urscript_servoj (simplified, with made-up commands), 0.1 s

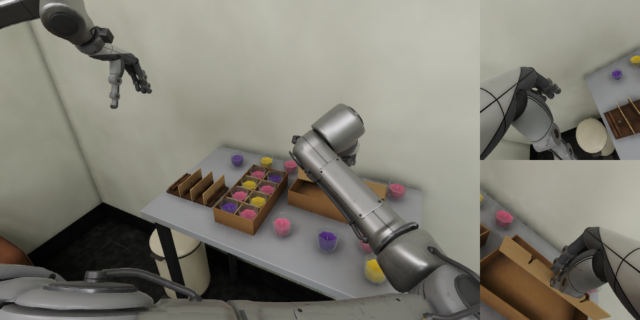R joints 39 61 -32 107 39 -77 49, 705 -401 901, 9 -6 -99, 99 -13 9, 0, tips 17 43 134, 26 58 135, 7 56 135, -11 46 60. L joints 103 62 -72 97 -99 81 -121, 631 133 1115, 0 0 -100, -100 0 0, 104, tips 9 10 133, 25 -112 135, 6 -113 135, -11 -113 131. Torso joints 628. Base. Camera 46 -390 1339, 80 31 -52, 33 -94 -6
right: servoj([0.6761, 1.0666, -0.5507, 1.8738, 0.6846, -1.3378, 0.8634])
right: rq_move(255)
right: set_thumb([0.017, 0.043, 0.134])
right: set_index([0.026, 0.058, 0.135])
right: set_middle([0.007, 0.056, 0.135])
right: set_ring([-0.011, 0.046, 0.060])
left: servoj([1.7929, 1.0842, -1.2648, 1.7003, -1.7272, 1.4104, -2.1044])
left: rq_move(0)
left: set_thumb([0.009, 0.010, 0.133])
left: set_index([0.025, -0.112, 0.135])
left: set_middle([0.006, -0.113, 0.135])
left: set_ring([-0.011, -0.113, 0.131])
set_torso([0.628])
set_base([0.000, 0.000, 0.0000])

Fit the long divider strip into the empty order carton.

right: servoj([0.6706, 1.0614, -0.5541, 1.8691, 0.6762, -1.3306, 0.8640])
right: set_thumb([0.016, 0.061, 0.127])
right: set_index([0.024, 0.049, 0.131])
right: set_middle([0.006, 0.047, 0.131])
